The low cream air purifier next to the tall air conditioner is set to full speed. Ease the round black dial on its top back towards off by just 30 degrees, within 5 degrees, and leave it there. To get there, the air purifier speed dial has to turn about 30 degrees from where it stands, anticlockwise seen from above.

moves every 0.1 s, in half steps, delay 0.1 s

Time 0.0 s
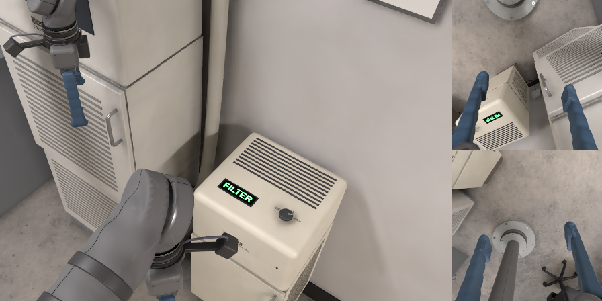C548 R486677327500600500524500403124e437623261 L430670437500600500476500597124e370567482

hold
L501500502
L508498506501500496500
L518492514499500488500e481500507
L531486523499500480500e466500513
L544476534498500469500e451500518
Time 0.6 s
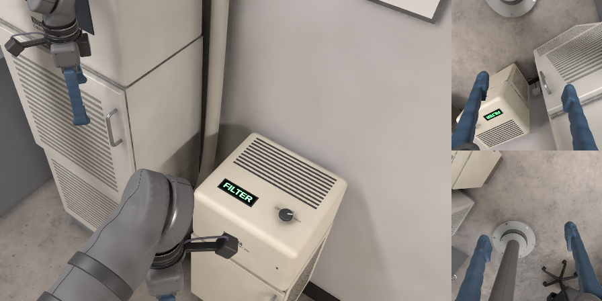C548 R486677327500600500524500403124e437623261 L431669438504600500476501597124e369567482

L557468542499500459500e438504523
L567456548499502451500e426508526
L573444548497504443500e415514531
L577432545495508437500e409522533
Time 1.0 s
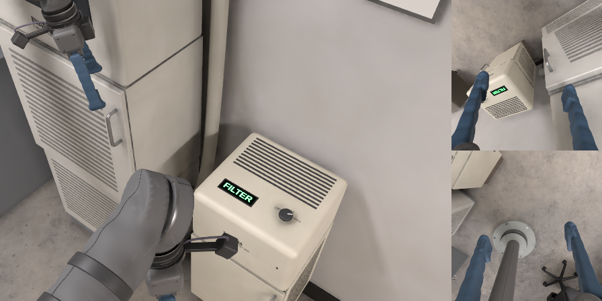C548 R486677327500600500524500403124e437623261 L441664445526597499477507597124e360568486

L575418540496512433500e404532536
L572406530497518428500e404542536
L587376530505528418500e406550536
L504504501501502502500
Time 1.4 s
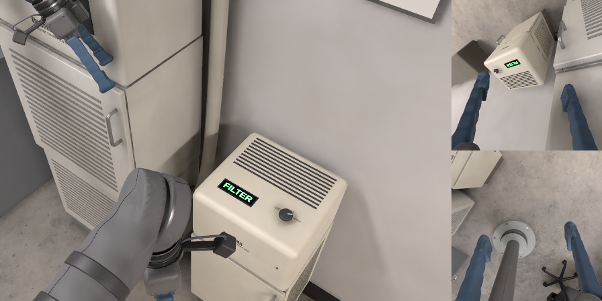C548 R485677328500600500524500403124e437623261 L446658448550586491479522595123e346573492

R502502499
hold
L500508500
hold
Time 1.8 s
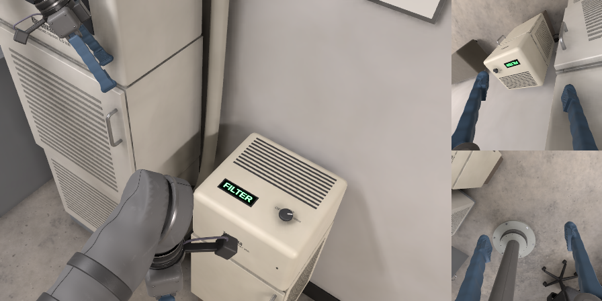C548 R486677327500600500524500403124e437623260 L446658448549587491478522595124e346572492

L502506499503508497460
L500512494501512496460
L498520486497520490460
L493530475494528487500
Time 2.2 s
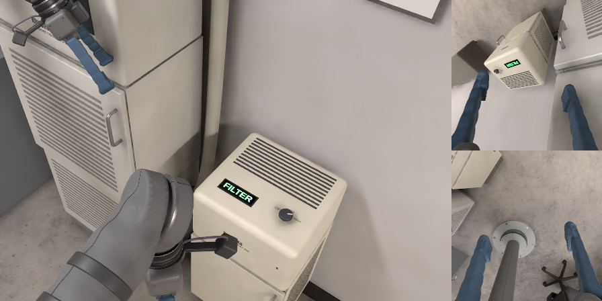C548 R486677327500600500524500403124e437623261 L446658447551586491481521596124e346572492

L488538464491532482460
L484540457492536479477
L486544448492538477500
L487548444491538475500
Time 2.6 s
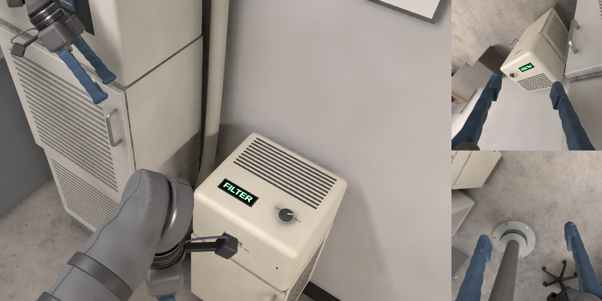C548 R486677327500600500524500403124e437623261 L444665442556580478502526597082e342586500

L490552439491536474500
L496558433492534471500
L506562430496534470500
L520568428500530469500e512706515
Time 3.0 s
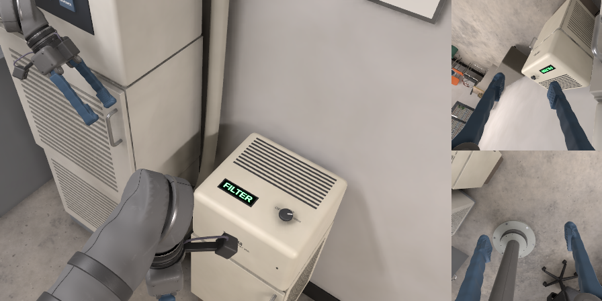C548 R486677327500600500524500403124e437623261 L443673432561570462526528593075e340606507

L534570428503528466500e517744495
L553572430509522464500
L564568431513518465500
L566558438516514469500
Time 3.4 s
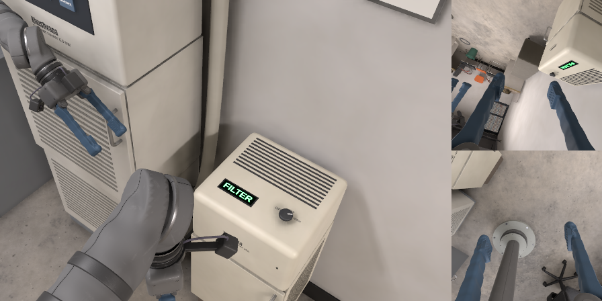C548 R486677328500600500524500403124e437623261 L447683422566560454543521588075e342642507

L557544451516510477500
L538526471
hold
L506504498501500498500
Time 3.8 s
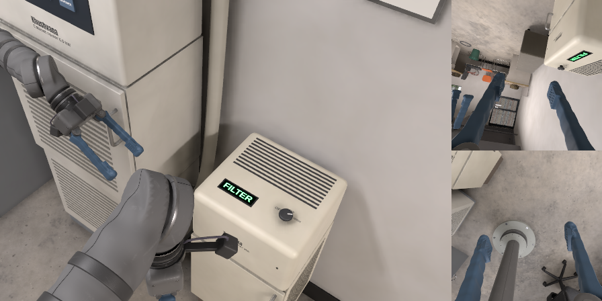C548 R486677327500600500524500403124e437623261 L458692412571553454551506586075e349667498

hold
hold
hold
L518508489505498495500
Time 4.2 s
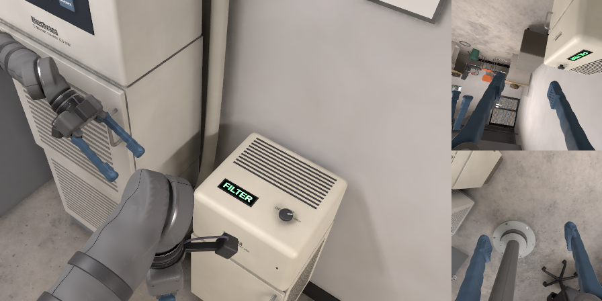C548 R486677327500600500524500403124e437623261 L458692412571553454552506586075e350669498

L539516477510498491500
L568528461521502484500
L589534453529506478500
L601536445537508475500
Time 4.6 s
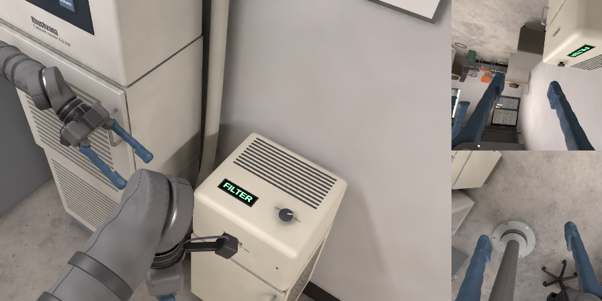C548 R486677327500600500524500403124e437623261 L463694410573552456551499586075e354676493

L606534442541510474500
L607528444543510476500
L604522447544510478500
L599516452546512479500
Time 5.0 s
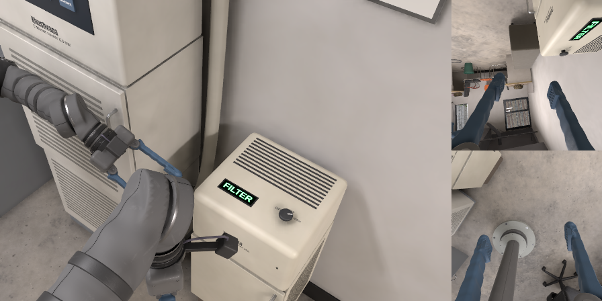C548 R486677327500600500524500403124e437623261 L482700399579550464554471579075e369687479

L596510455546512479500
L591506461546514479500
L588504464544514480500
L583502469544516480500
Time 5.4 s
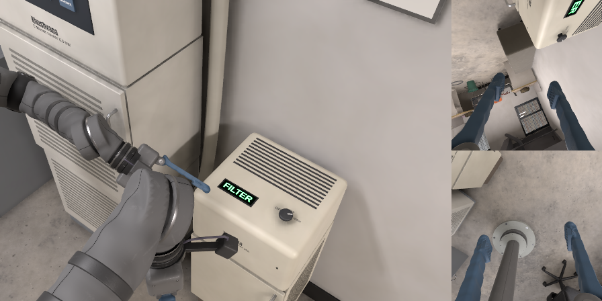C548 R486677327500600500524500403124e437623261 L498702392582549471555446564075e383689468

L580502474544516480500
L575500478544516480500
L570500483545516482500
L565500487543516482500
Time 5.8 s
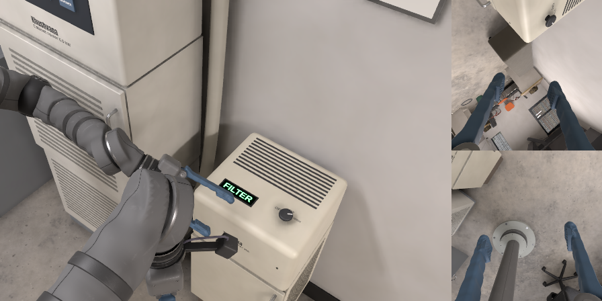C548 R486677327500600500524500403124e437623261 L511703388585546475552426542075e394686461

L562500491543516482500
L559502494542516480500
L555502495544516480500
L551502498545516482500
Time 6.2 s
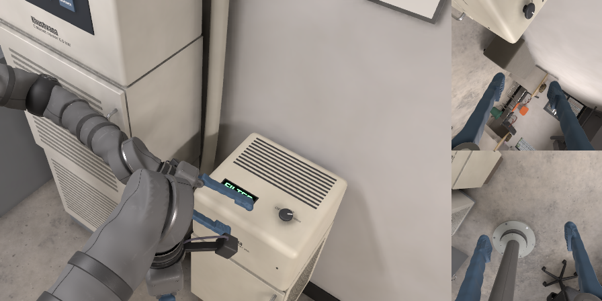C548 R486677327500600500524500403124e437623261 L521703386588543478547413518075e402682457

L550500501545516482500
L546502502545516484500
L545504504545516484500
L541504507545518484500
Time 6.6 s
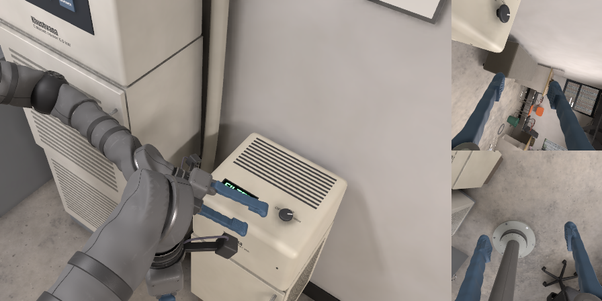C548 R486677327500600500524500403124e437623261 L528703386590539480539408494075e407677454

L539506508544518486500
L538506508544518486500
L536506509544518486500
L534506509544518488500
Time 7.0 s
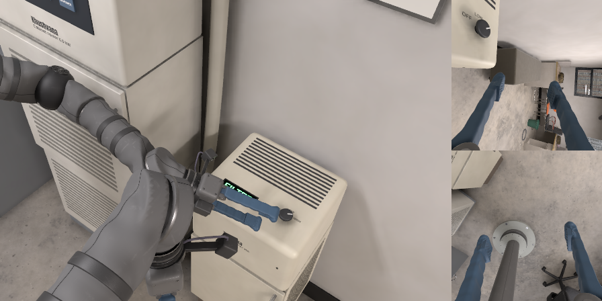C548 R486677327500600500524500403124e437623261 L536704387591536481527411464075e412672453

L532508512546518487500
L532508512546518487500
L530510512545518490500
L528510513545518490500
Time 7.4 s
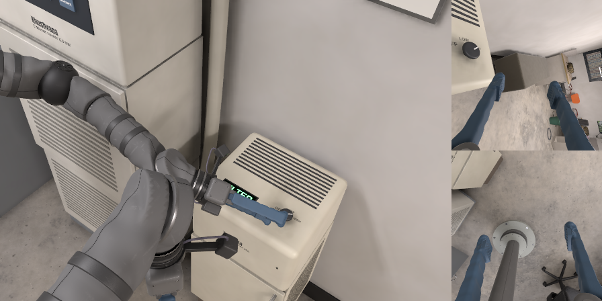C548 R486677327500600500524500403124e437623261 L541705389592534480516422440075e416668451

L526510514545520490500
L525512514545520492500
L523512516545522492500
L524512518544522492500
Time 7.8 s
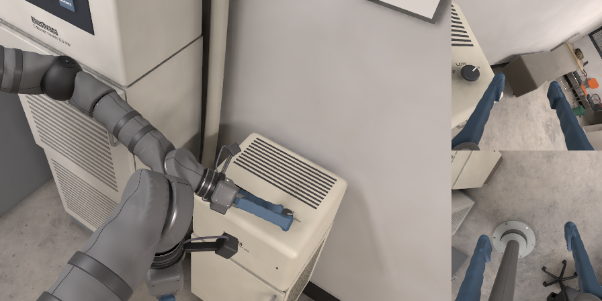C548 R486677327500600500524500403124e437623261 L546707391592534479504440420075e419663450

L522516521545522492500
L521516523544522494500
L519518526544522494500
L519520532545522496500
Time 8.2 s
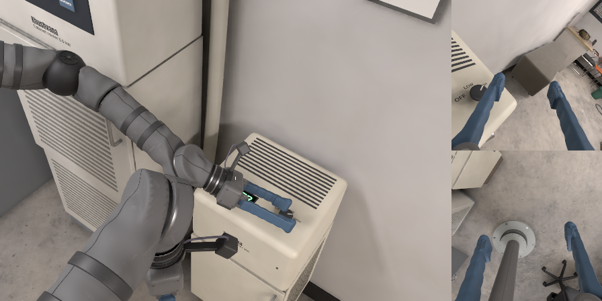C548 R486677327500600500524500403124e437623261 L549710394590536476491462408075e422658448

L518524536545522496500
L516526543543520499500
L516526550539518500500
L514526552534514501500
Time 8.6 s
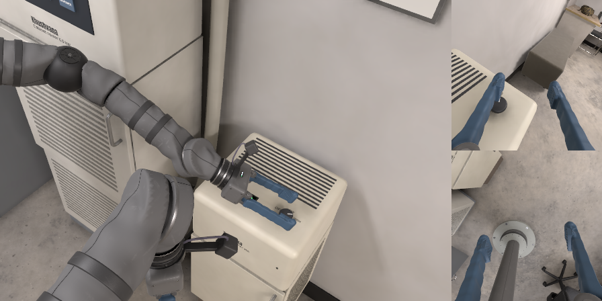C548 R486677327500600500524500403124e437623261 L552714400588540475479486403075e424653446

L512524551525510501500
L508518537515506502500
hold
hold
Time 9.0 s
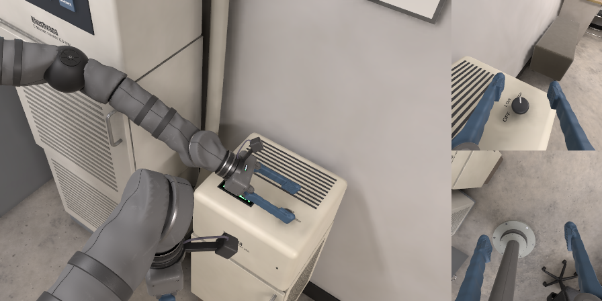C548 R486677327500600500524500403124e437623261 L554717408587544475473499404075e425652444

L500502500502500499500
hold
hold
hold
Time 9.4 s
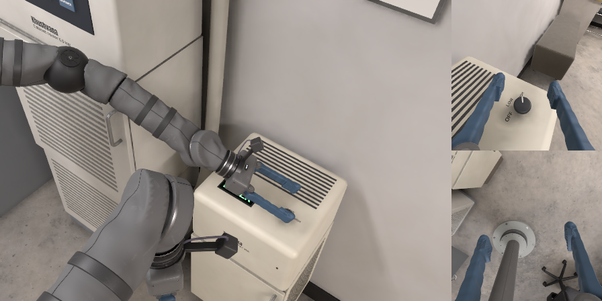C548 R486677327500600500524500403124e437623261 L554717408587544476473500404075e425652444

L498512501500500500493
L497526503500500500484
L495538504
L495544504500500500482
L495542504
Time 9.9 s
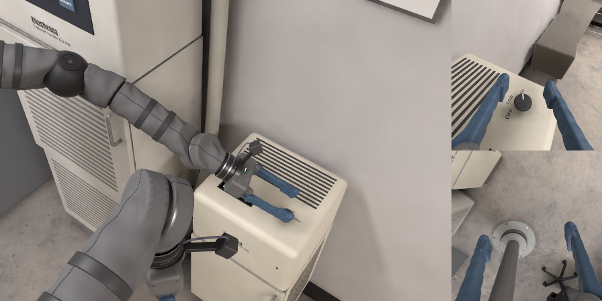C548 R486677327500600500524500403124e437623261 L554721408586544476473500404059e425655442

L495540504
L497532503
L496526501
hold
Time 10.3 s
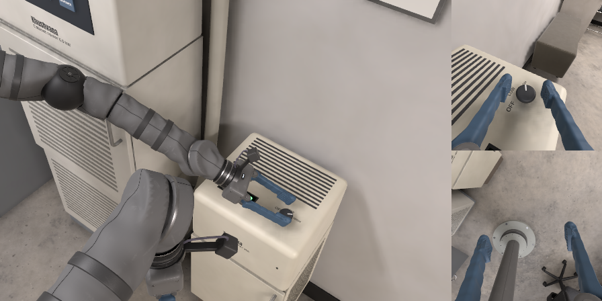C548 R486677327500600500524500403124e437623261 L553727409586544476473500404052e423661439

hold
hold
L500500500500500500473
hold
hold
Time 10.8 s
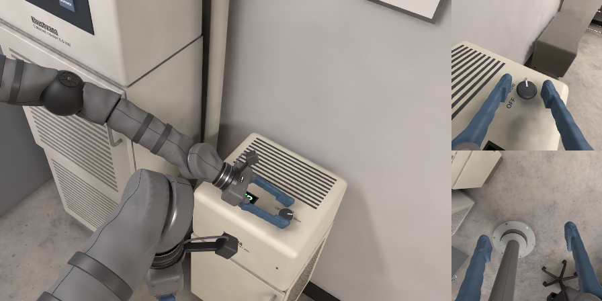C548 R486677327500600500524500403124e437623261 L553729409586544476473500404052e423663438

hold
hold
hold
hold
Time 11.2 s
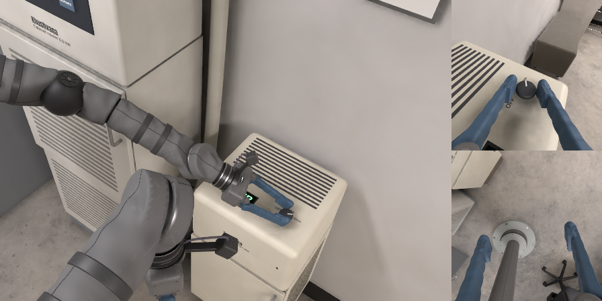C548 R486677327500600500524500403124e437623261 L553729409586544476473500404034e423663438

hold
L502498501500492500500
L502498501500482500500
L502498501500470500500
L503498503500462500500
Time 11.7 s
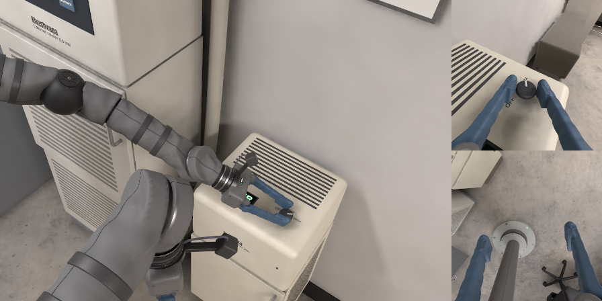C548 R486677327500600500524500403124e437623261 L553729409588544481478500402034e423663438

L503498503500456500500
L503498503500454500500
L503498503499454498500
L501498504499456498500
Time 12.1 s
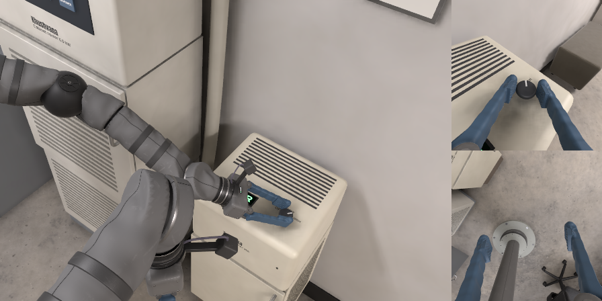C548 R486677327500600500524500403124e437623261 L553729409590544503503500400034e425660434

L501498504499464498500
L501498504499472498500
hold
hold
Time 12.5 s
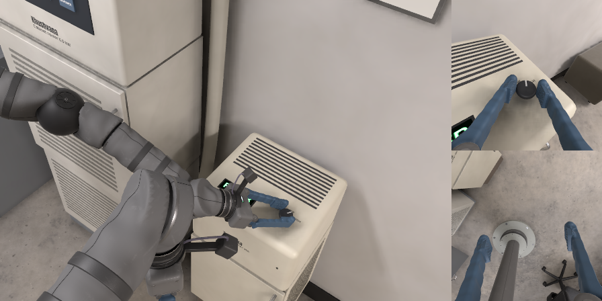C548 R486677327500600500524500403124e437623261 L553729409588544519521500402034e425663422

hold
L501498504500498500500
hold
hold
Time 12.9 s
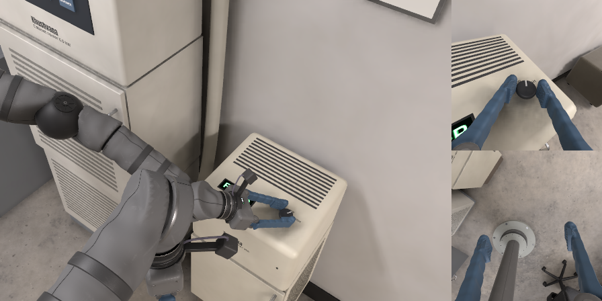C548 R486677327500600500524500403124e437623261 L553729409587544522524500403034e425663420

hold
hold
L501498502500500500540
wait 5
L501500502
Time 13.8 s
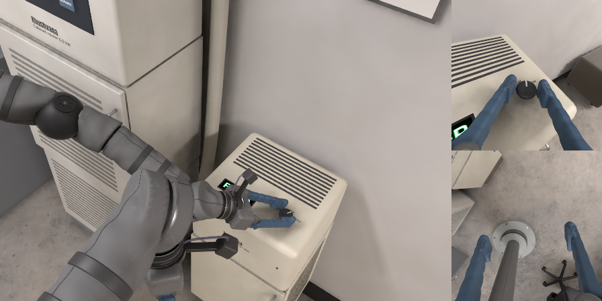C548 R486677327500600500524500403124e437623261 L553729410587544522525500403045e425663420

hold
hold
hold
L498488499
L495466497
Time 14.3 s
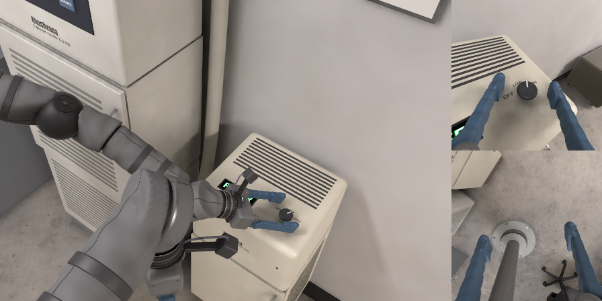C548 R486677327500600500524500403124e437623261 L553729410587544522525500403074e425663420

L487434497
L476406494e508444599
L460386490e504436607
L446382486e497438602
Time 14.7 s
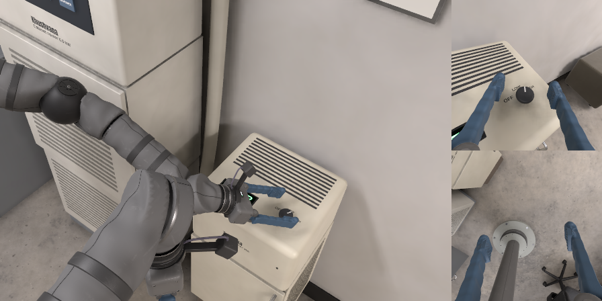C548 R486677327500600500524500403124e437623261 L551721409587544522525500403074e426658430

L442396485500500500500e493450587
L449418487
L464448491
L480472495
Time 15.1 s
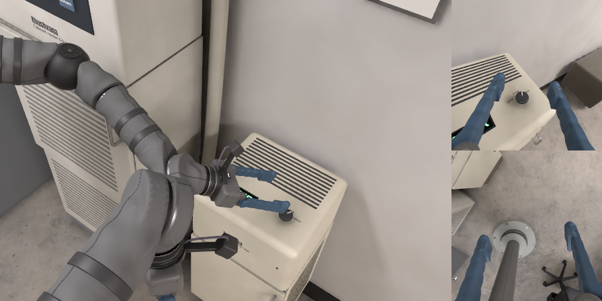C548 R486677327500600500524500403124e437623261 L542703407587544522525500403074e426649445

hold
L498498501
hold
hold
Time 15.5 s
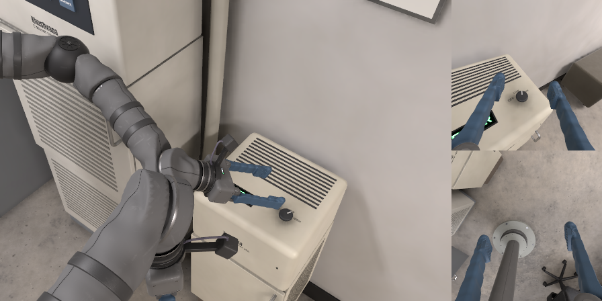C548 R486677327500600500524500403124e437623261 L540700406587544522525500403074e425648448

hold
hold
hold
hold
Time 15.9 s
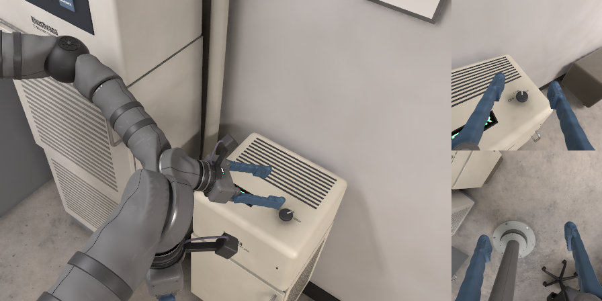C548 R486677327500600500524500403124e437623261 L540700406587544522525500403074e425648448

hold
hold
hold
hold
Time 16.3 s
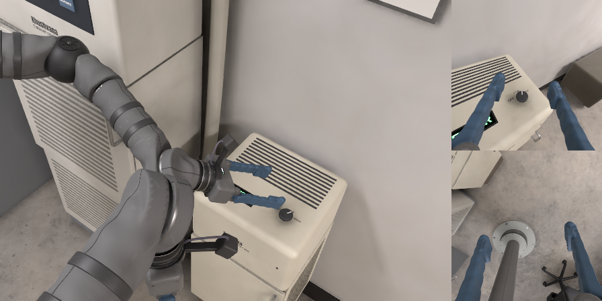C548 R486677327500600500524500403124e437623261 L540700406587544522525500403074e425648448

done
